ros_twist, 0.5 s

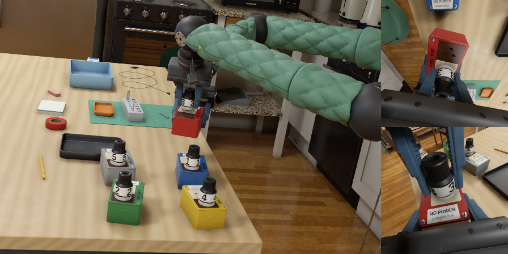R 825 -124 904, 35 76 -54, 90 -43 -1, 70. L 836 -119 959, -17 -30 -94, 90 -44 -3, 35. Camera 1356 1364 1442, -32 -89 -33, -95 29 14

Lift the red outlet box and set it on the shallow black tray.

right_twist: {linear: {x: 0.000, y: 0.002, z: 0.004}, angular: {x: 0.06, y: -0.02, z: 0.00}}
right_gripper: {position: 0.060}
left_twist: {linear: {x: 0.000, y: 0.001, z: -0.004}, angular: {x: -0.01, y: -0.02, z: 0.00}}
left_gripper: {position: 0.025}
